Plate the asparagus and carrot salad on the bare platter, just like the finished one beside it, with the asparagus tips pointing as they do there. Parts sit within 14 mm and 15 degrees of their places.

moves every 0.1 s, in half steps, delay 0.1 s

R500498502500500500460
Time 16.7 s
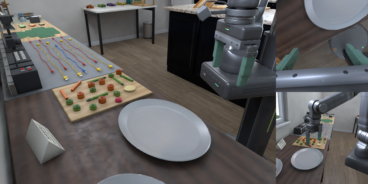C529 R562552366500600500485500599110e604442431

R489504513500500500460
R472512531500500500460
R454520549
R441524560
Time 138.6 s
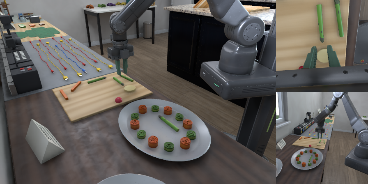C529 R481594469500600500584500555024e541467459

R485518529
R495516513
hold
hold
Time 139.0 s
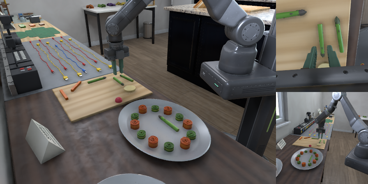C529 R478598475500600500583500555024e538470461

hold
hold
hold
R502498498
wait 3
R500512498500502500500
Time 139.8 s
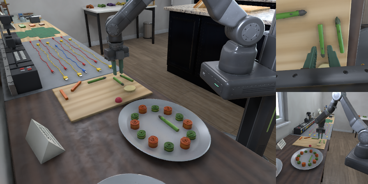C529 R478598475500600500584500555024e538470461

R500528500
R500538500
R500540500
R502534500
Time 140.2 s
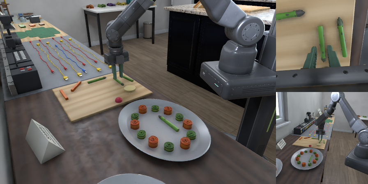C529 R477606475500600500584500554024e534475461

R502524500
R502512500
hold
hold
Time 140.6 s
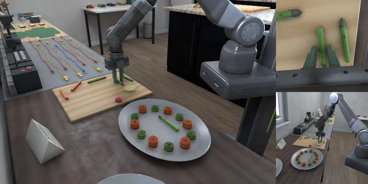C529 R477609475500600500584500554024e532477461

R502498498500500502497
hold
R502498500
R502498500500500500497
hold
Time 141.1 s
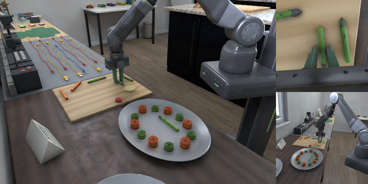C529 R478609475499600500584500554018e532476461

R502498500500500500497
hold
R502498500500500500497
hold
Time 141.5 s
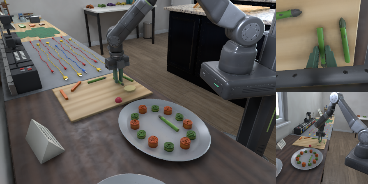C529 R478609475500600500584500554015e532476461

R502498500500500500497
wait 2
R500494498500500500496
R500472498500500500508
R503448494
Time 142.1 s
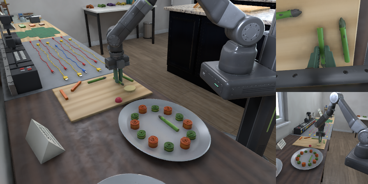C529 R478608475500600500584500554011e533475461

R515436471
R526440443
R537456418
R543474404
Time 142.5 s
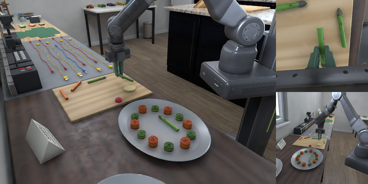C529 R481596466499600500584500554012e543466455

R543484398
R545490398
R545494398
R545498398
